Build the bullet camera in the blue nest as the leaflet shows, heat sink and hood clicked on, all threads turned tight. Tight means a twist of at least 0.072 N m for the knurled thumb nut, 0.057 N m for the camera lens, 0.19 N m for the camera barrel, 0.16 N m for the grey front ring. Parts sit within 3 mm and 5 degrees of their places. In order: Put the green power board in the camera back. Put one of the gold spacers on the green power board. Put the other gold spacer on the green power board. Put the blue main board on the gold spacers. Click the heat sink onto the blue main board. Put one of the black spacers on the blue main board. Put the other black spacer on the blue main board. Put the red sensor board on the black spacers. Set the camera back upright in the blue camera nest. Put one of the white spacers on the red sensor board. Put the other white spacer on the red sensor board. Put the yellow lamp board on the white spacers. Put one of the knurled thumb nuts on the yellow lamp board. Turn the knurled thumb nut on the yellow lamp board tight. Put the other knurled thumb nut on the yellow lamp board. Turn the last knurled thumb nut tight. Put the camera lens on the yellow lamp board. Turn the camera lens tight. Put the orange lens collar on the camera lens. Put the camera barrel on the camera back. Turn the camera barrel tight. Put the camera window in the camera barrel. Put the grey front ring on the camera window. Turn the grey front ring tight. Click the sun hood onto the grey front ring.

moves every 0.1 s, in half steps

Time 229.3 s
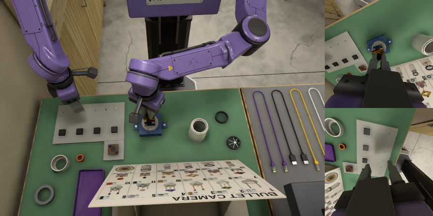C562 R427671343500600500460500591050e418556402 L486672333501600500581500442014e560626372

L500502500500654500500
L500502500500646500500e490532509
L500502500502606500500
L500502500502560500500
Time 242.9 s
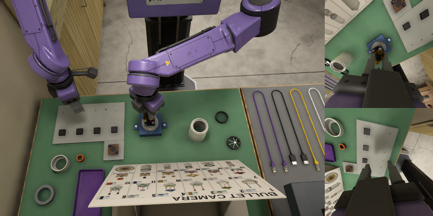C562 R427671343500600500460500591050e418556402 L486672333500600500419500559023e560605371

L500498502500342500500e488462507
L500500500500342500500
L500500500500342500500e485458511
L502500500500358500487
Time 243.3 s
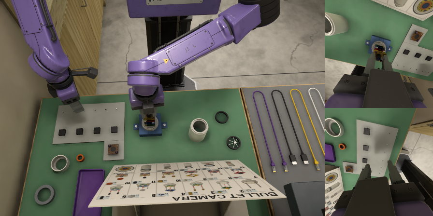C562 R427671343500600500460500591050e418556402 L486672333500600500403500475023e558599372

L500500500500440500500e494486504
L500500500500534500500
L500500500500610500500e513538489
L502500500500644500500
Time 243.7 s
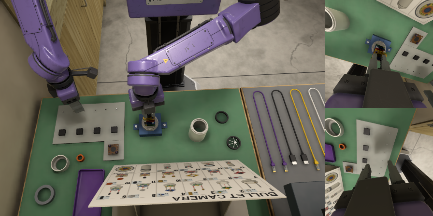C562 R427671343500600500460500591050e418556402 L486672333500600500401500489014e558598373

L502500500500656500500e515546489
L502500500500658500500
L500500500500658500496e512544493
L500500500500658500500
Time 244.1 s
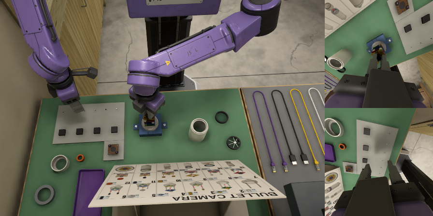C562 R427671343500600500460500591050e418556402 L486672333500600500428500569013e560605371

L500500500500658500500e508544496
L500500500500658500500
Re502500498 L500500500500658500500e504544498
L500500500500658500500
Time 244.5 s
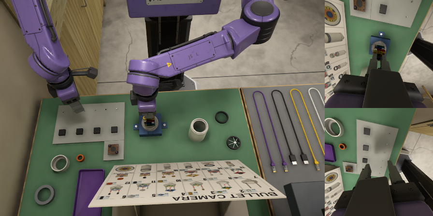C562 R427671343500600500460500591050e418556402 L486672333500600500507500600013e561611370

L500500500500658500500e500544500
L500500500500658500500
L500500500500658500500e498538502
L500500500500658500500e498540504
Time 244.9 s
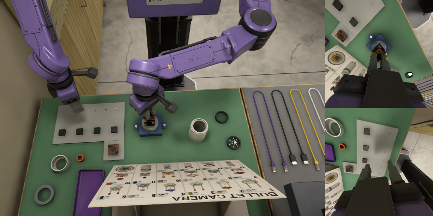C562 R427671343500600500460500591050e418556402 L486672333500600500582500558013e561618371

L500500500500658500500
L500500502500658500500e494536504
L500500502500658500500
L500500500500658500500e492536506
